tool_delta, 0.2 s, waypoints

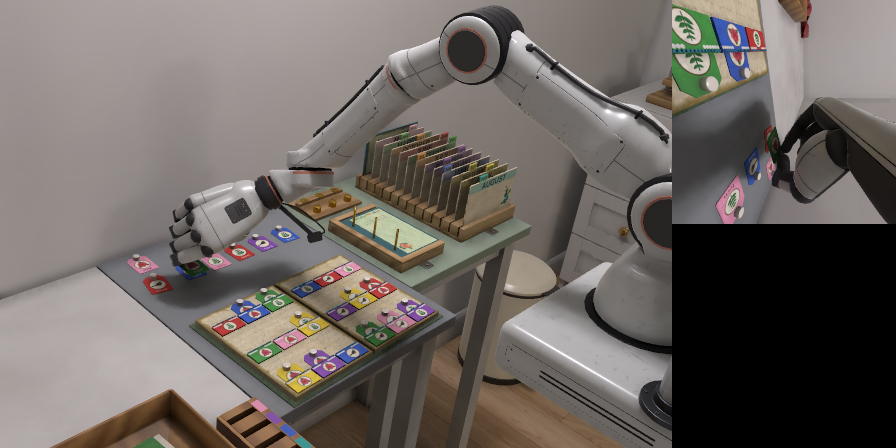R -214 776 1246, -65 68 35, -52 -5 -85, 0, tips 24 53 155, 26 79 157, 9 63 93, -14 59 82, -31 59 75. Base. Camera 825, 5 48 88, 100 -9 0

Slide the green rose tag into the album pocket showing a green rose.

R531521469500500500500t501509496i502490495m500500500r500500500l501500501 B500500500
